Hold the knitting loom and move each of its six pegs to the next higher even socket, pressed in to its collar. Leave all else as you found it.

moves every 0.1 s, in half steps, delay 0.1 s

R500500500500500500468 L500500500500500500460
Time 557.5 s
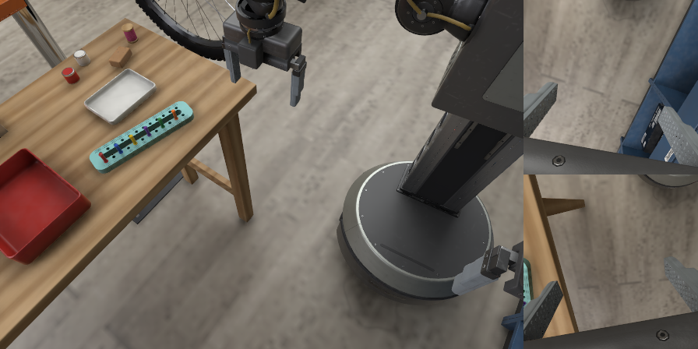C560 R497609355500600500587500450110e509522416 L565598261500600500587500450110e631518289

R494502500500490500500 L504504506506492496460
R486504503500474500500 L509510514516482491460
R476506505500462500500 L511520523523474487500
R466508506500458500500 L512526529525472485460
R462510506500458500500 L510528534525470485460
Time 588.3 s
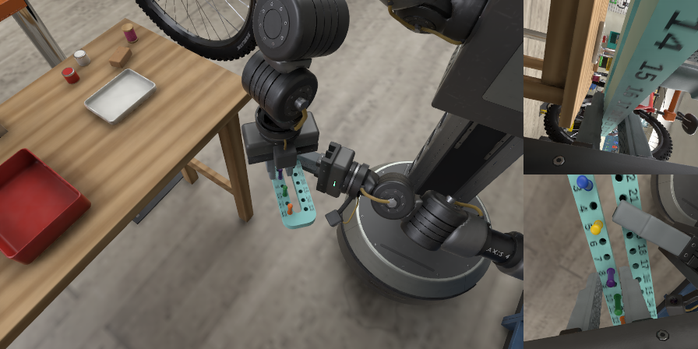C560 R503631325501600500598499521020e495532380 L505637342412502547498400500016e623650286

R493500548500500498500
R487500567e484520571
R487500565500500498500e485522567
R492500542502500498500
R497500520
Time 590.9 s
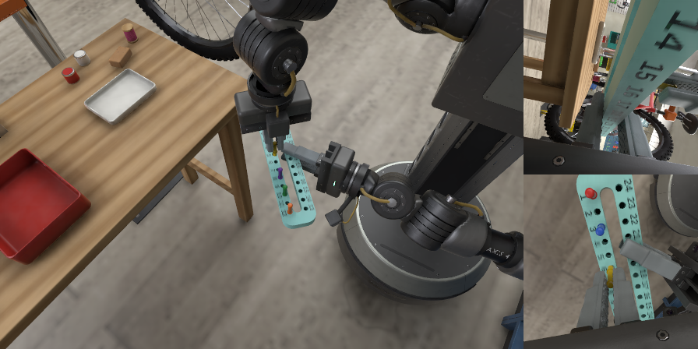C560 R501625336502600501598498520007e495531393 L505636342412502547498400501016e623650286

R502502494
hold
hold
R502508500498500500500
R502516500
R500520502
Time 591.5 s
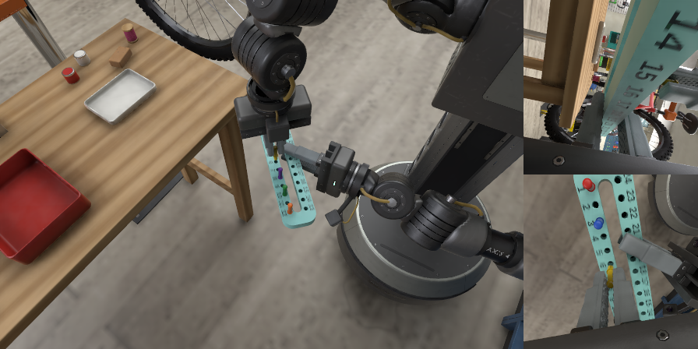C560 R501626334503600500598497521007e494532392 L505636342412502547498400501016e623650286

R500520502500500498500
R500522500502500494500
R500526500502500492500
R500528500504500492500
R500526500502500494500 L500490500500500504500
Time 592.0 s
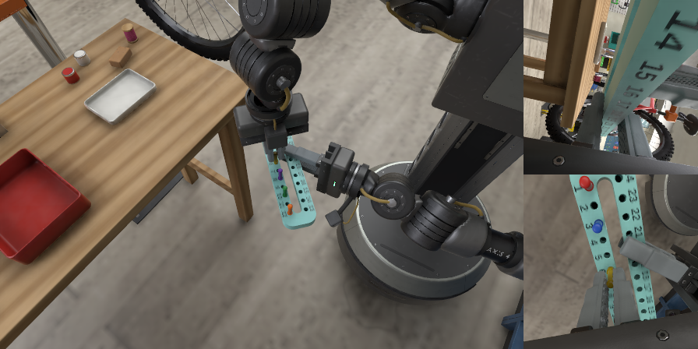C560 R501631334506600501598494521007e492535390 L505637342412503547497400501016e624650286

hold
R502512502
hold
hold
hold
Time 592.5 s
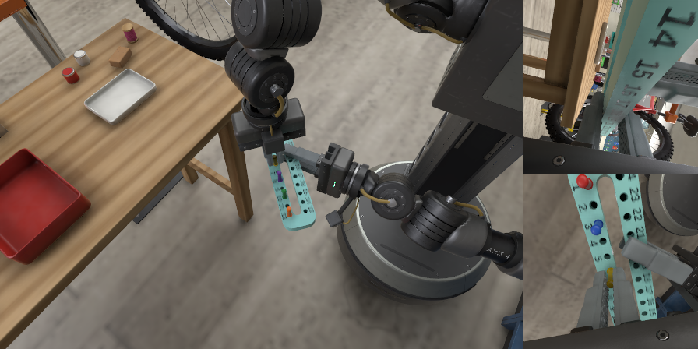C560 R501633334509600501597491521007e491536390 L505637342412503547496400500016e624650286

R502502504500500504500
R502492504499500510500
R504492504499500510500
R504496504498500506513
R502500502
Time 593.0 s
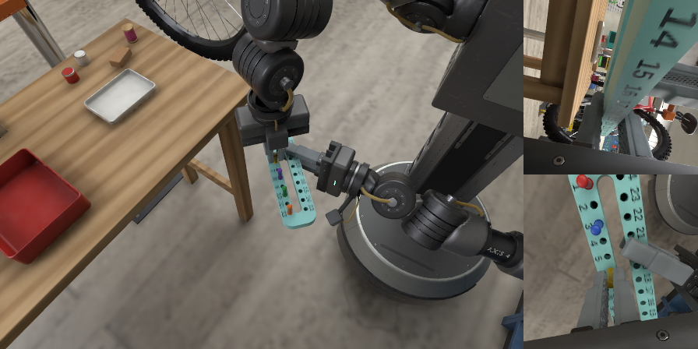C560 R501631334503600500598497521007e492534390 L505636342412501547499400500016e623650286

hold
hold
R500500506 L502506500
R496498532
R489498559
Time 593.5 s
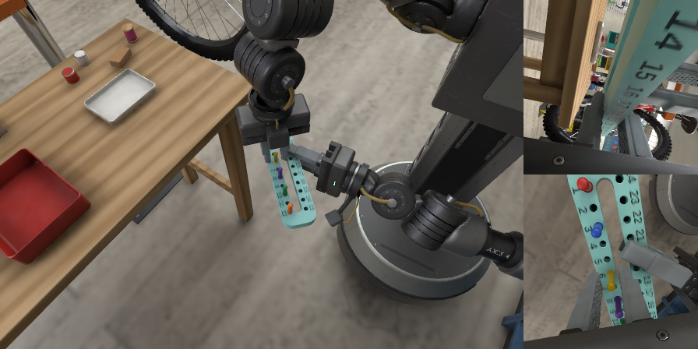C560 R501631335503600500598497521020e492534391 L505636341412501547499400500016e623650286

R487498567500500502500
R489500557
R494500532
hold
hold
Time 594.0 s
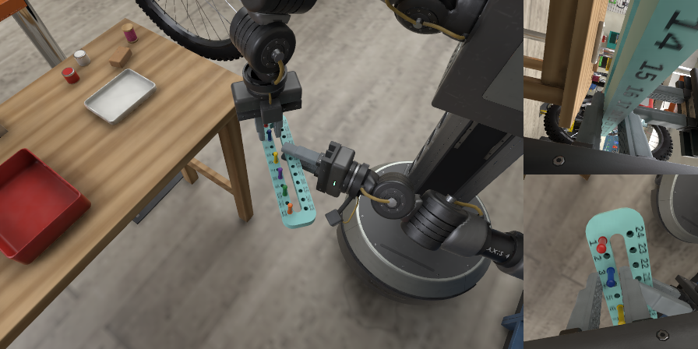C560 R499631347503600499598498521020e492538405 L505636342412501547499400500016e624650286

hold
hold
R502498500500500500480
hold
hold
hold
